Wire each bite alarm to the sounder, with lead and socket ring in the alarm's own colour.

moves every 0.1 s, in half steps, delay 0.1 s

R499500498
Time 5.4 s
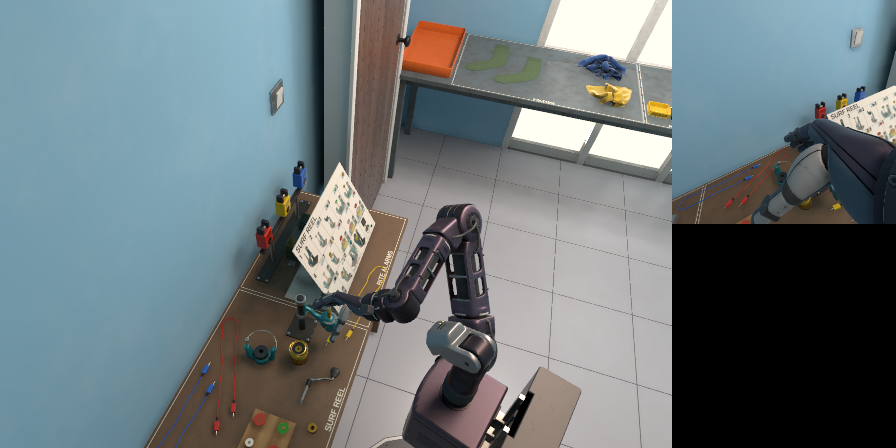C548 R497752394432565464455502589081t513490603i518589604m503590605r489590602l476588586e577717441

Rm500499500
Ri498500500m500484499r500491501l500498501
Ri496500500m500463488r500464495l502480506
Ri496500500m501452468r502446473l505455497
Ri497500500m502463463r502455456l506448474
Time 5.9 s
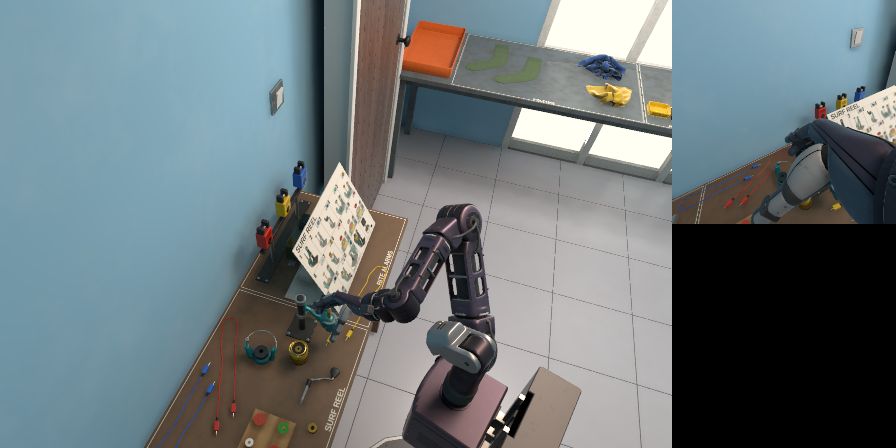C548 R497752394432565464455502589069t513490603i514589604m504554594r489555597l478568591e577717441

Rm502483472l504465460
hold
Rm500498494l500499486
Rt500501500i500499500m500500496r500501495l500501495
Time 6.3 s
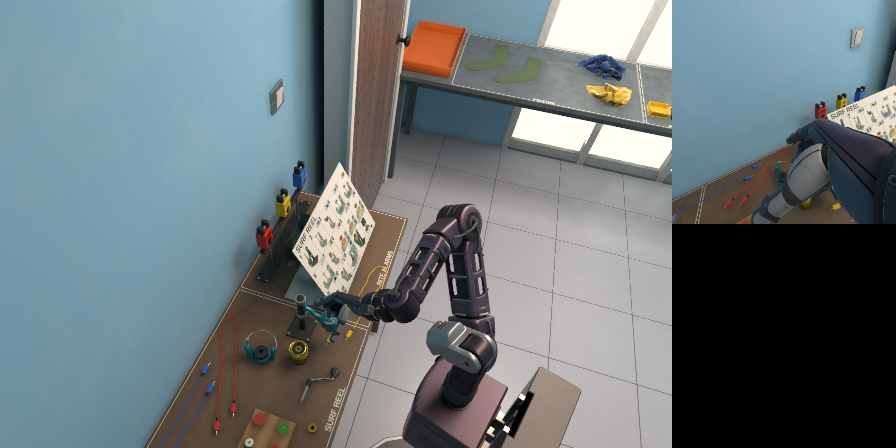C548 R497752394432565464455502589061t513489603i513589604m505537566r491533559l482532552e578717441

R499504503498498496500t500511501i500489501
R499508512496496491500t500512501i500487501m500500498
R499516522493492485500t500515501i500485501
R501522530491488480500t500513500i500487500
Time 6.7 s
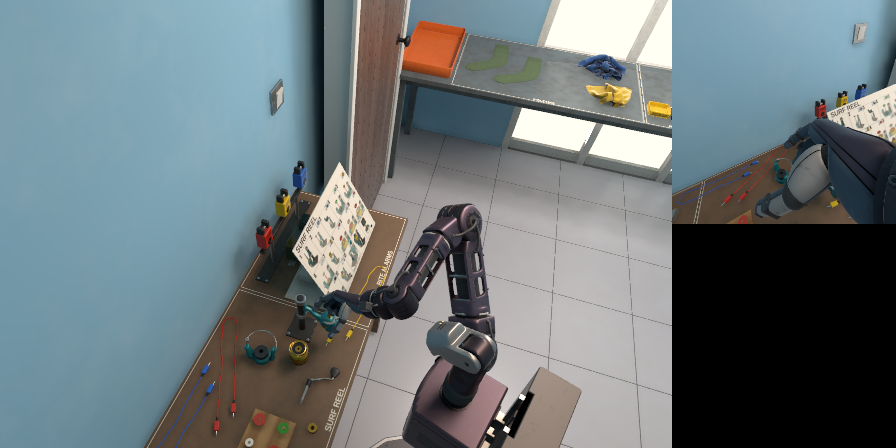C548 R497754397437567461453507588043t513501604i513576605m505537563r491534555l482533550e579720444

R506532541489484476500t500513500i500487500
R513540551490480474500t500513500i500488500
R523550560491478476500t500511500i500495500
R533558568493478479500i500495500
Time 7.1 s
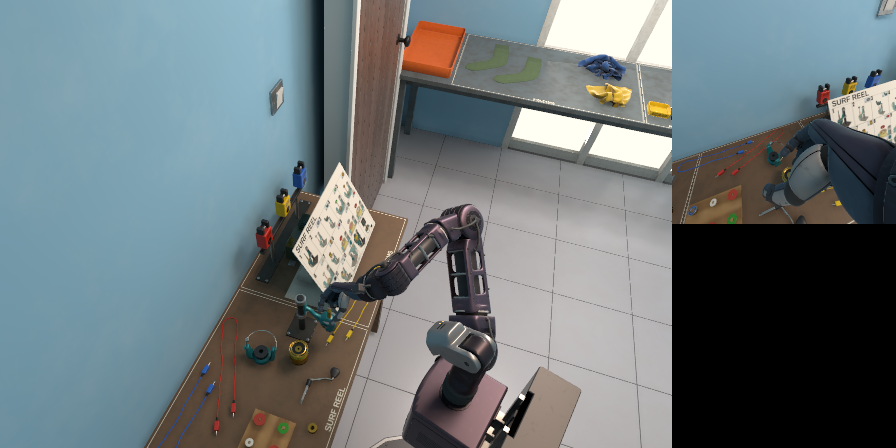C548 R500762407456573448444523580020t513516605i513562605m505536562r491534555l482533550e585732453

R541562569496478482500t500502499i500494499
R543564564499478487500t501516495i502478494m500500498r500500498l501500498e564566524
R542570558501478493500t500507499i500493499m500501500r500499500l501500500
R541574556503480497500t502520494i502484494m500500498r500500498l500500498
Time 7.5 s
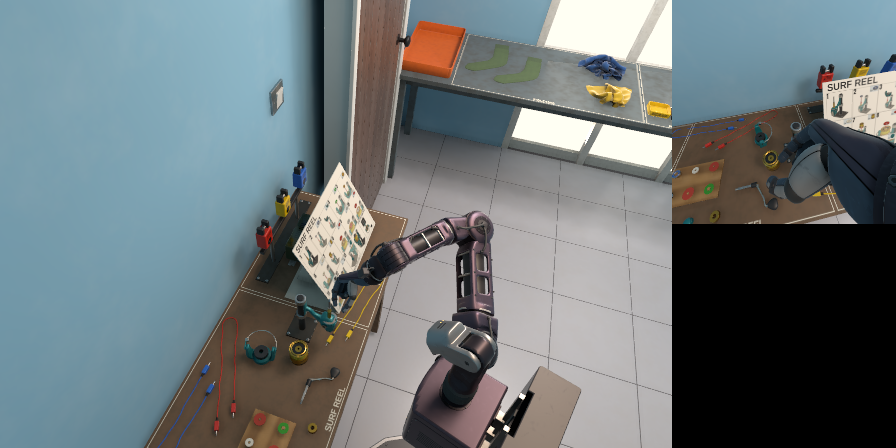C548 R509776421472575441435530569001t513528602i514547602m505536561r491534554l482533549e598747459

R538580553505480498500t499493502i498511503m500500501r500500501l500500501
R533584549507482501500m500500501
R524588544508482503500
R518592540511484506500
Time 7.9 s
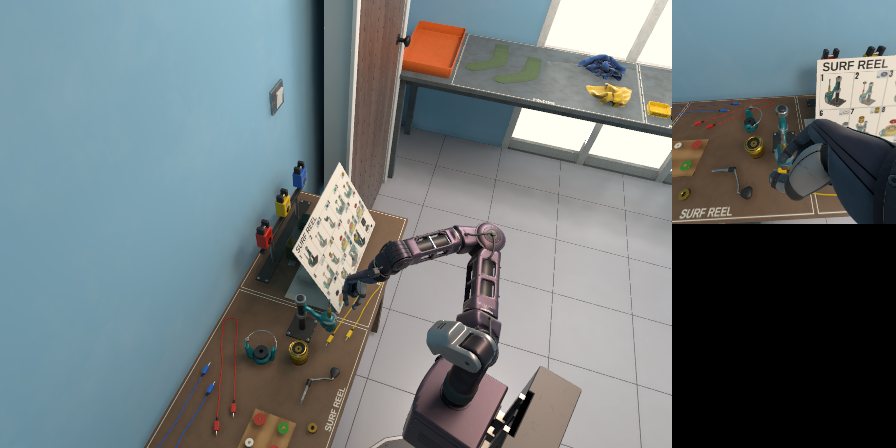C548 R517793432479578440426527561011t512523604i512556605m505537562r491534555l482533550e609760460

R512594536512484508500
R508594532513486509500i500501500
R506590528514488511500
R505584524514488511500
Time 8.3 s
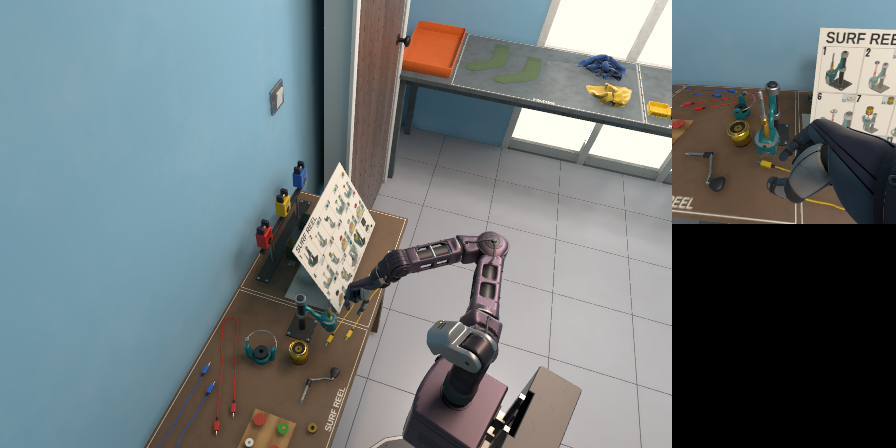C548 R519813439480581445418517555014t512521604i512558605m505537562r491534555l482533550e614768459

R507574521514490511500e509518496
R509564520514492511500e511514495
R512552517512494512500e514514496
R515542513509496511500e515512493
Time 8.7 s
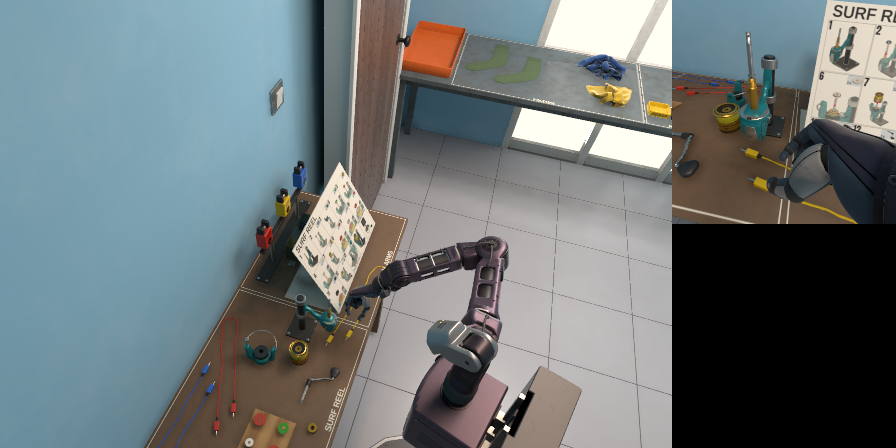C548 R521827444477584451413505550014t512521604i512558605m505537562r491534555l482533550e616771458

R510524508508498507500
R505512502
hold
R499500498500500500500
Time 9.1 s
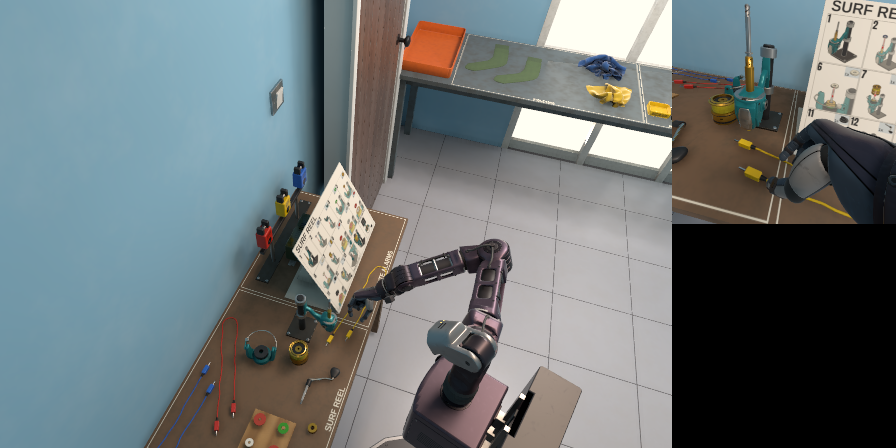C548 R522831445474585454413500549014t512521604i513558605m505537562r491534555l482533550e617772458

hold
hold
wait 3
R498498495
hold
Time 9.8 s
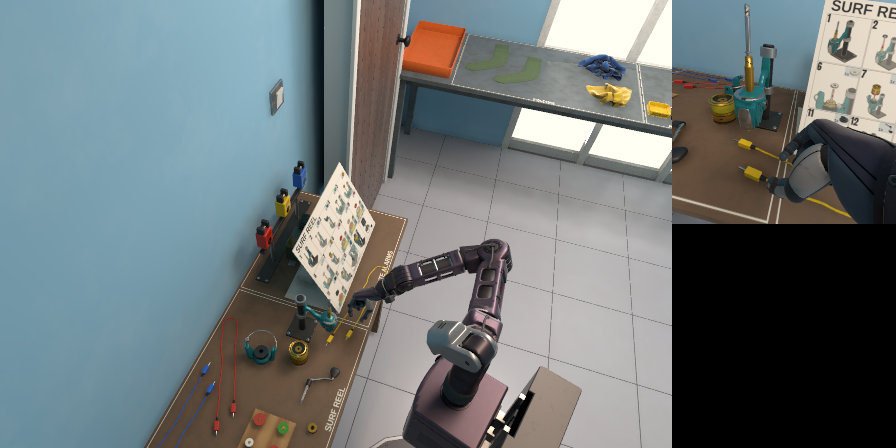C548 R522831445474585454413500549014t512521604i513558605m505537562r491534555l482533550e617772458

hold
hold
R492512488
R486524480502500499500
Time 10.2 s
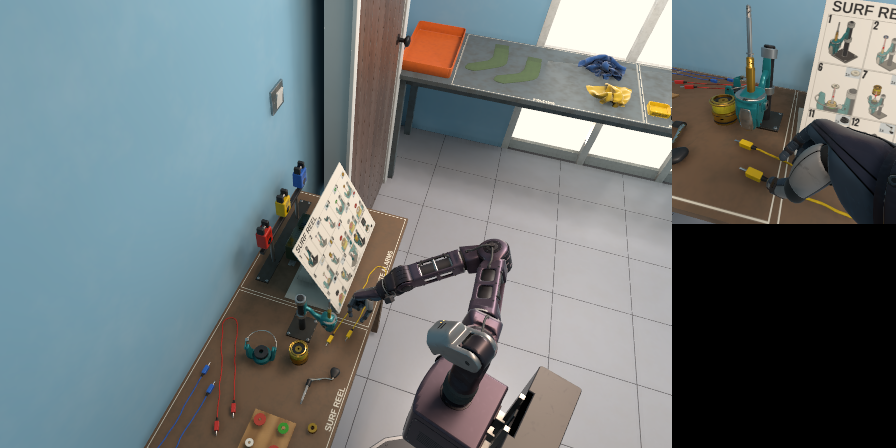C548 R522831444474585454413500549014t512521604i512558605m505537562r491534555l482533550e616772458

R483532473505500498500
R483532473505500498500
R487532475
R490530483502500499500
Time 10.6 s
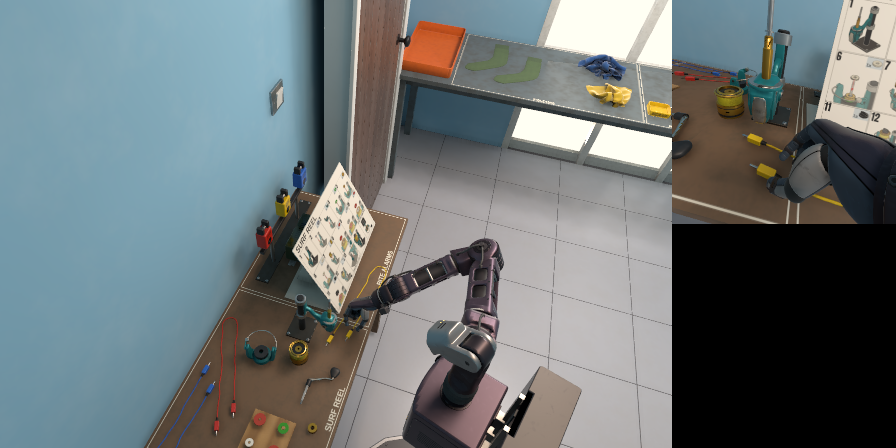C548 R518838439475586456413500549014t512521604i512558605m505537562r491534555l482533550e610775460

R493526490
R495518494
R498510495
hold
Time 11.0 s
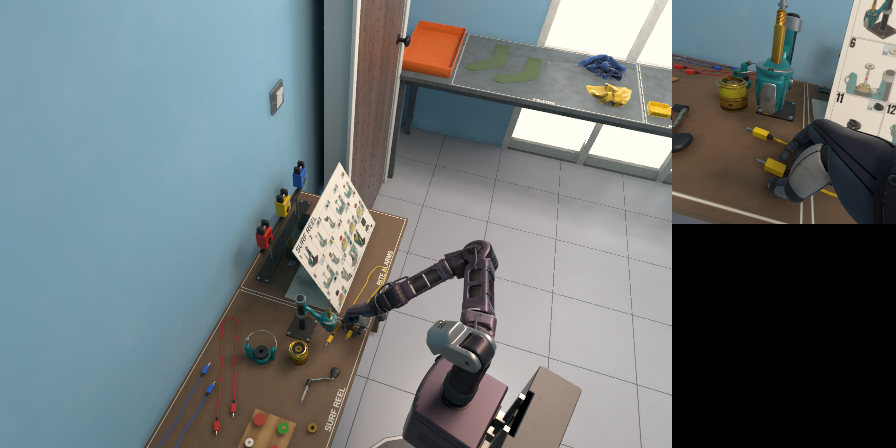C548 R517842438475587457413500549014t512521604i513558605m505537562r491534555l482533550e608777460

hold
Rt500499501
Rt500503501i500496500
hold
Rt500505500i500495500
Rt500506500i500495500
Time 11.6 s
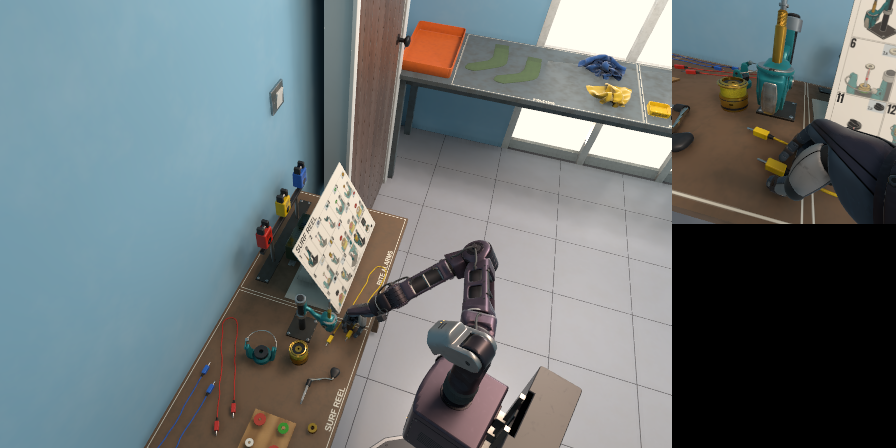C548 R518842438476587457413500549011t513523605i513555605m505537562r491534555l482533550e608777460

Ri501495500
Rt500506499i501495500
Rt499507499i501495500
Rt499507499i500495500
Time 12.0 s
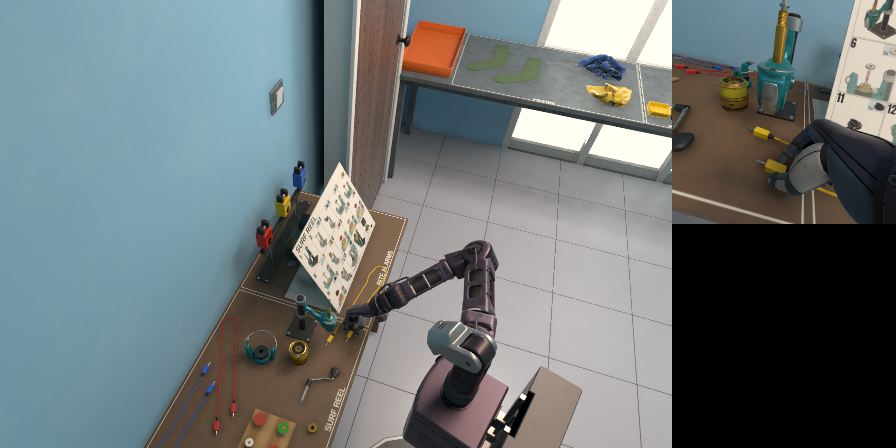C548 R518842438476587457413500549005t514526605i513550605m505537562r491534555l482533550e608777460

Rt499505499i500497499
Rt500512496i502490496m500500498r500500498l500500499
Rt500518493i503484492m500500497l501500498
Rt500520492i503482492r500500497
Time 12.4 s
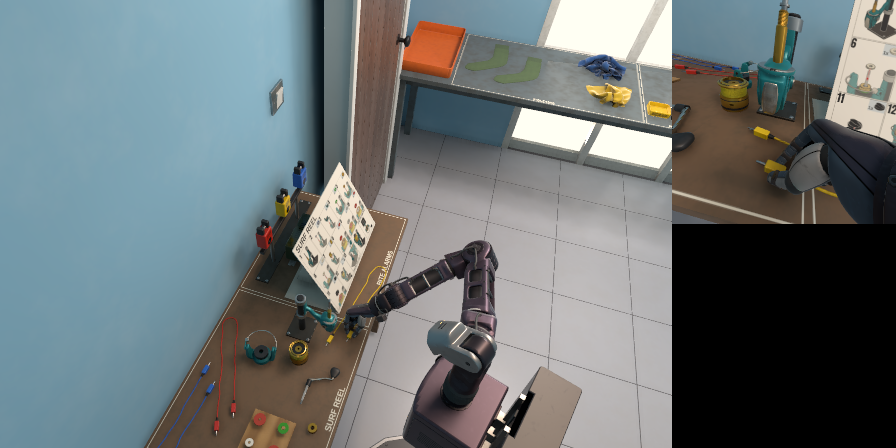C548 R518842438476587457413500549002t514528605i514548605m505537561r491534555l482533549e608777460

Rt500521492i503482492m500500497l501500498
Rm500500497r500500498l500500498
Rr500500498l500500498
Rt501520492m500500497r500500498l500500498
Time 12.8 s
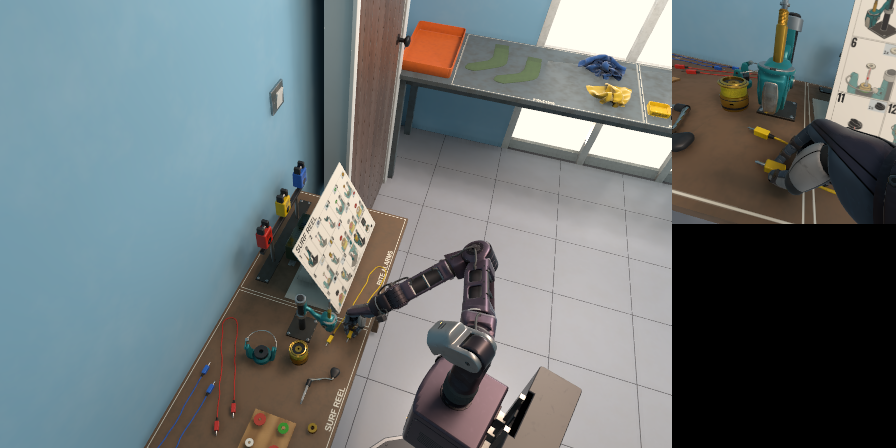C548 R518842438476587457413500549001t514529605i515548605m505537558r492534552l482533547e608777460

hold
R500500500m500500498r500500498l500501498
R502484504m500500498r500500498
R503466507499500503500t501516494i502484493m500500498l500501498
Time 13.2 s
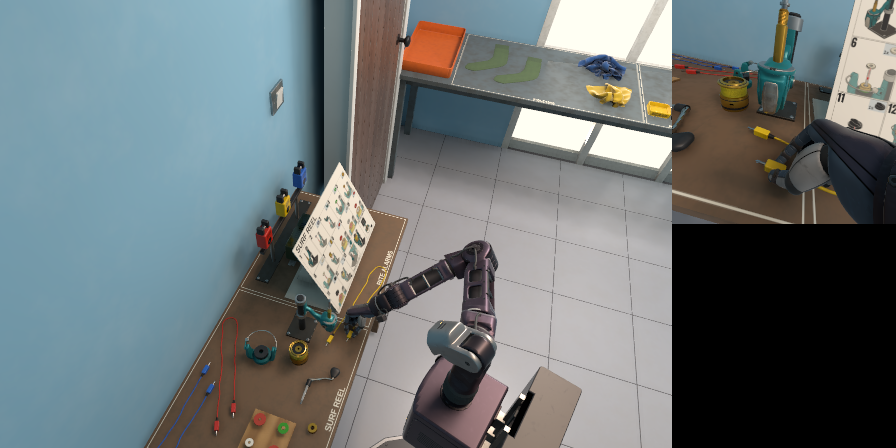C548 R518841438476587457413500549001t514529604i514548605m505537555r492534550l482534544e609777460

R508446507500500504500t501510497i501489496r500501498
R509430509500502504500t501509497i501491497m500501498l500501499
R510416513498502505500m500501499
R511406519497502508500r500501499
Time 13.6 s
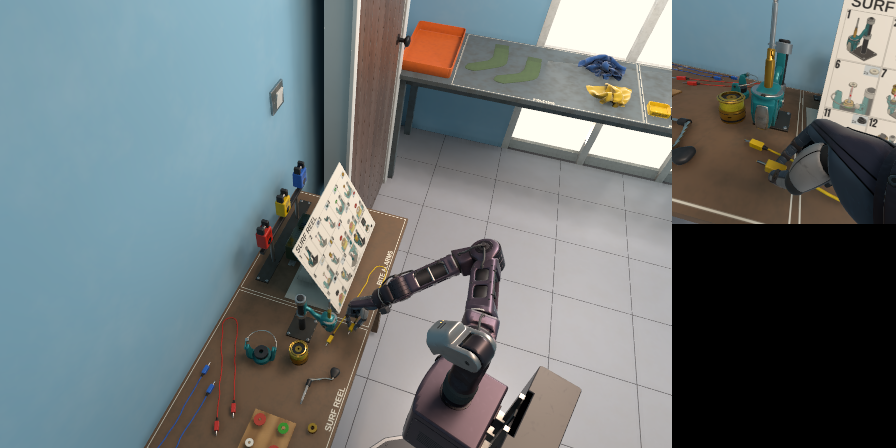C548 R519830440473586456413498550002t514528605i513548605m505538553r492534548l482535543e616772458

R509398524498506510500
R508398527497508508500t501511497i502489496r500501499
R507396530495510509500t501509497i502491497r500501499
R505400531493510510500t501510497i502490497
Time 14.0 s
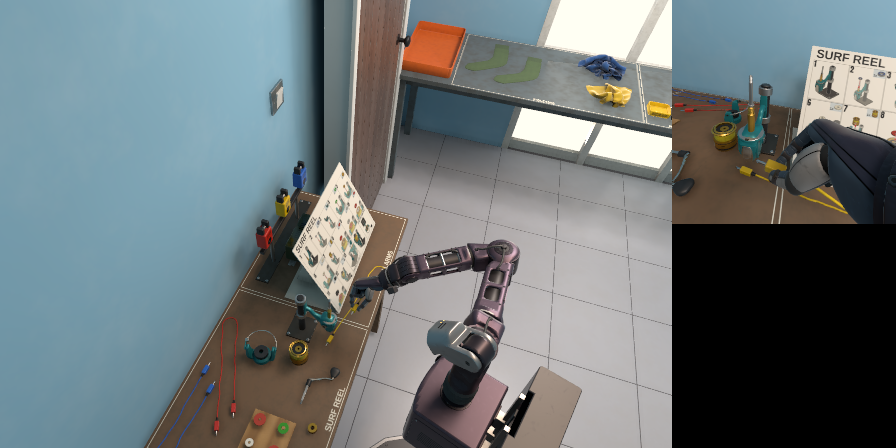C548 R521809446466583456416494554002t514529605i514548605m505538553r492535547l482535543e624770454

R506398532495510509500t501509497i501491497
R506398532495512509500
R505398531496512511500
R506398532496512511500
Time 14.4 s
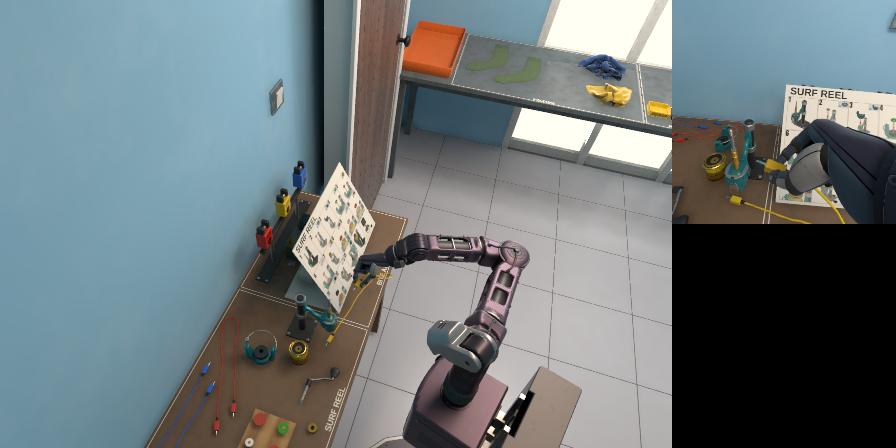C548 R522787453456579456421490561002t514528604i514548606m505538553r492536547l482535543e626768453

R506398532495510509500
R504398533495510509500
R503400531495510509500
R505400531496512511500e486474504
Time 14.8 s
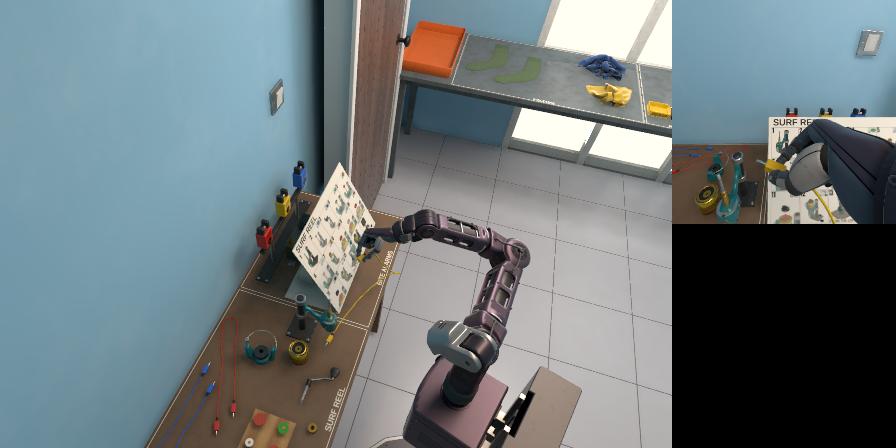C548 R524763461447573457428487568002t514528604i513548606m505538553r492536547l482535543e623765454

R506408528497512508500e486474504
R505414526497510508500e484470503
R504426523497508508500
R502436519496508506500
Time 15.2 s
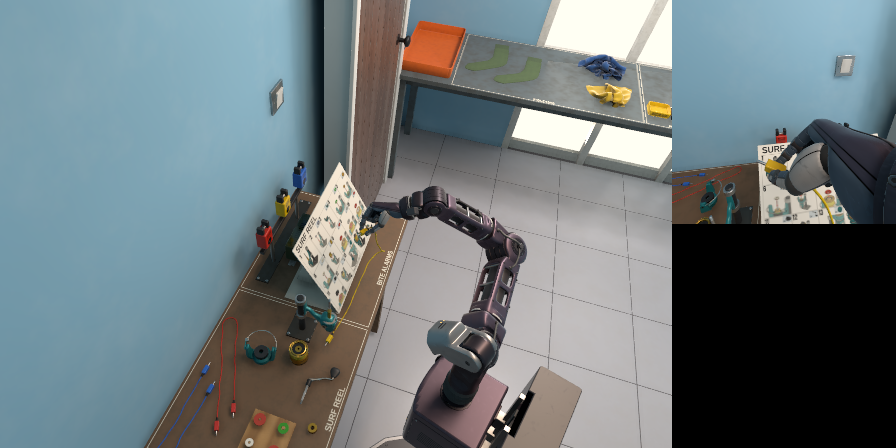C548 R525745467440569460433485573002t514528604i513548606m505538553r492536547l482535543e620759455

R500448515498506505500
R501458511500504504500
R500474504
R500490500500502500500
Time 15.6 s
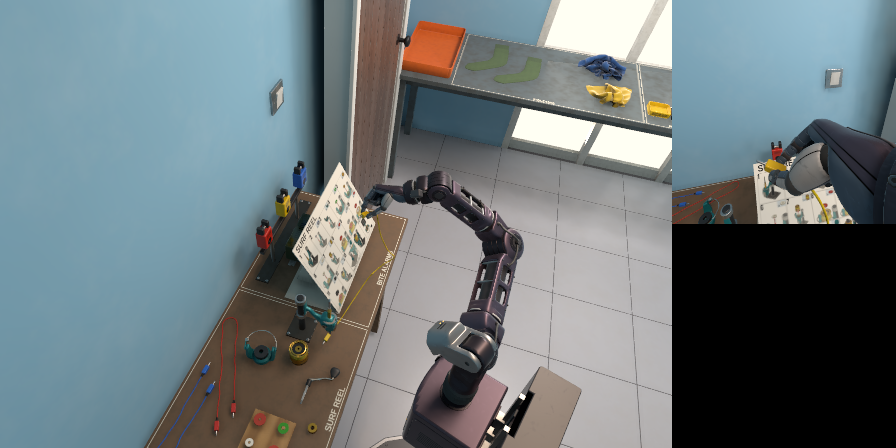C548 R525736470437567461436484575002t514528604i513548606m505538553r492536547l482535543e617755456

R499498498
R499500498
hold
hold
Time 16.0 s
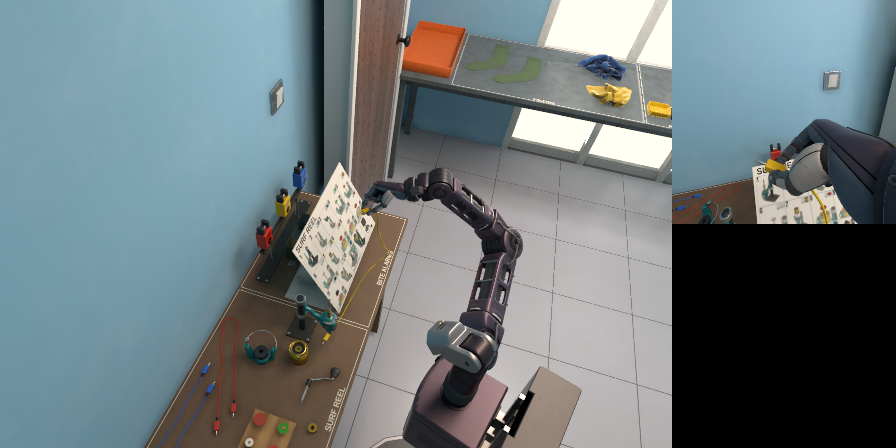C548 R525736470437567461437484576002t514528604i513548606m505538553r492536547l482535543e617755456

R499492498e502494499
R499480498e502484499
R498468496e500472500
R498460496e500466500
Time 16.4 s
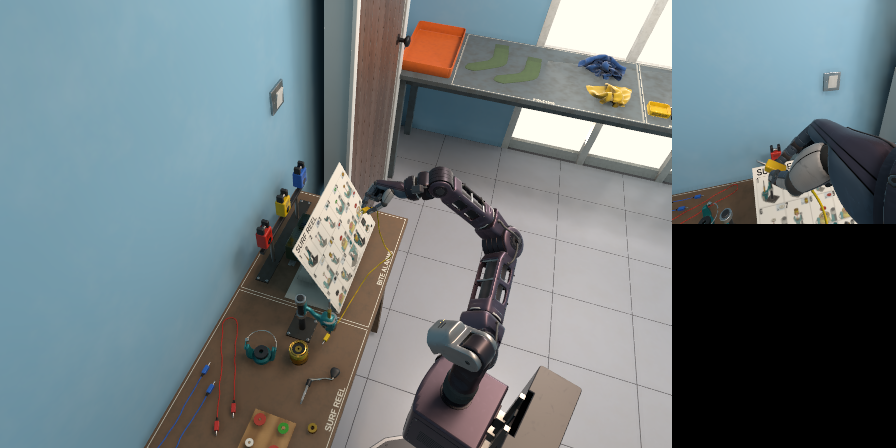C548 R525733470437567461437484576002t514528604i513548605m505538553r492536547l482535543e617752456

R498456496e498462501
R499456498e500460500
R499458498e502460499
R499458498e502462499
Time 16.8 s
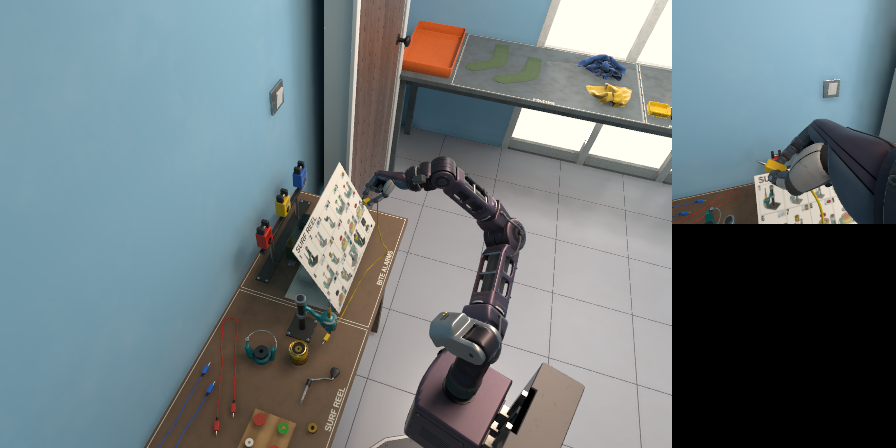C548 R525723470437567461437484576002t514528604i513548606m505538553r492536547l482535543e617743456

R498462496e500464500
R498466496e503468501
R499460498e503462501
R499454498e502456499
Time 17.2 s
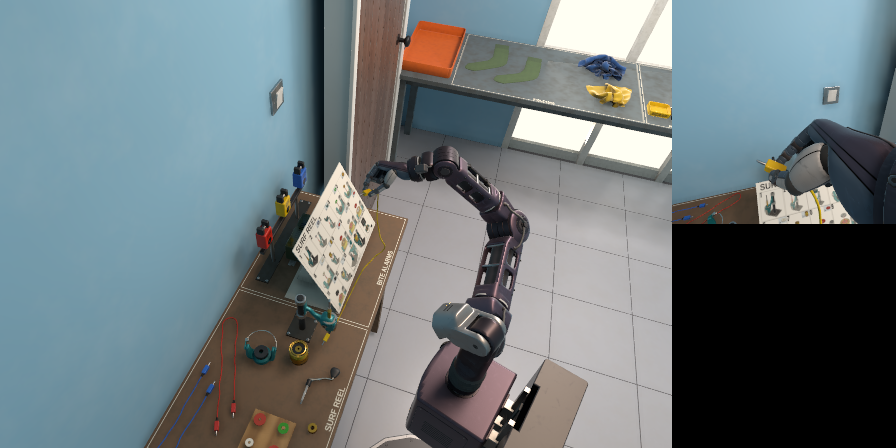C548 R525717470437567461437484576002t514528604i513548606m505538553r492536547l482535543e617735456

R498456496e502458499
R498456496e502460499
R499460498e502462499
R499462498e502466499
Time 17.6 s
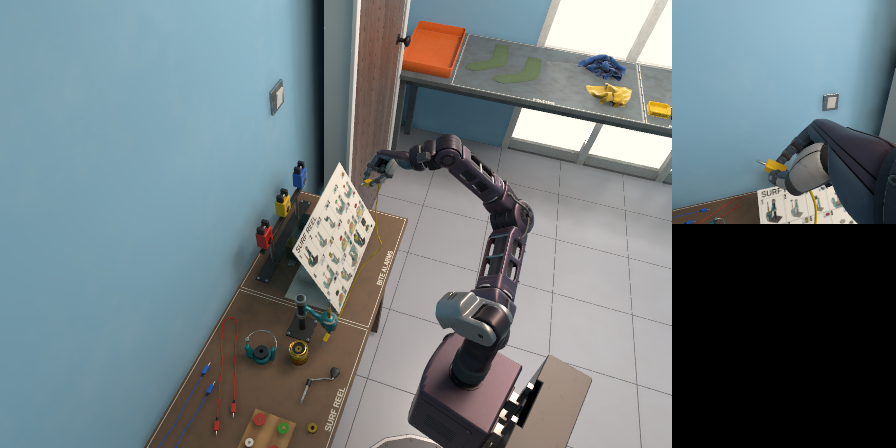C548 R525707470437567461437484576002t514528604i513548606m505538553r492536547l482535543e617726456

R499468498e503470501
R498462496e503462501
R498454496e504456498
R498456496e502458499
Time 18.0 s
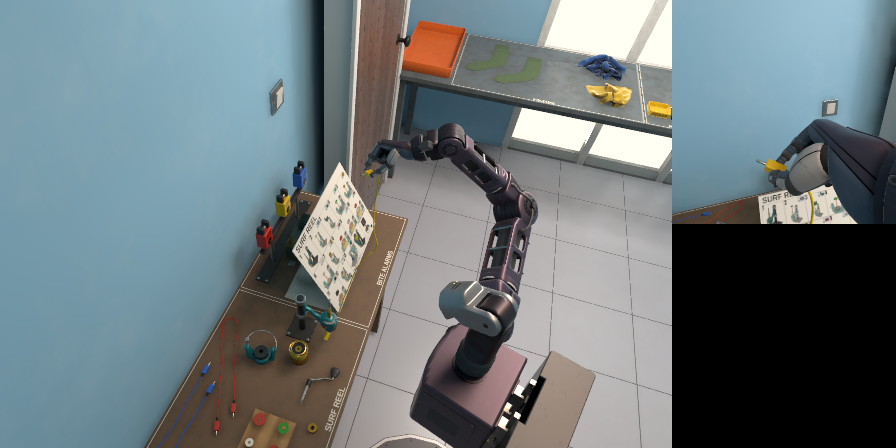C548 R525699470437567461437484576002t514528604i513548606m505538553r492536547l482535543e617718456

R499456498e502460499
R499460498e502462499
R499460498e502464499
R498470496e504470500
